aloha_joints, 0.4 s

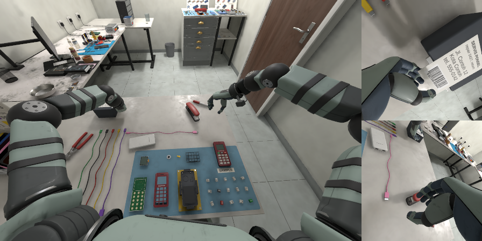R joints 120 36 64 86 43 -32 -79, 551 -115 931, -11 6 -99, 53 85 -1, 31, tips 12 17 105, 17 61 105, 4 62 105, -11 62 102. L joints 110 43 45 72 45 10 150, 659 451 827, 85 47 -25, 22 13 97, 24, tips 13 -20 104, 18 -57 106, 3 -57 106, -11 -57 102. Torso joints 616. Base. Head 6 50. Camera 132 8 1344, 63 6 -77, 10 -100 0
[1.918, 0.751, 0.794, 1.261, 0.780, 0.181, 2.619, 0.29, 0.013, -0.020, 0.104, 0.018, -0.057, 0.106, 0.003, -0.057, 0.106, -0.011, -0.057, 0.102, 2.096, 0.631, 1.115, 1.503, 0.750, -0.559, -1.385, 0.39, 0.012, 0.017, 0.105, 0.017, 0.061, 0.105, 0.004, 0.062, 0.105, -0.011, 0.062, 0.102, 0.616, 0.000, 0.000, 0.000, 0.098, 0.880]

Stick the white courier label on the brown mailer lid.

[1.918, 0.771, 0.785, 1.247, 0.760, 0.168, 2.589, 0.21, 0.013, -0.022, 0.104, 0.018, -0.053, 0.106, 0.003, -0.054, 0.105, -0.011, -0.054, 0.102, 2.096, 0.631, 1.115, 1.502, 0.750, -0.559, -1.386, 0.39, 0.013, 0.017, 0.104, 0.017, 0.061, 0.105, 0.004, 0.061, 0.106, -0.011, 0.062, 0.102, 0.616, 0.000, 0.000, 0.000, 0.096, 0.880]
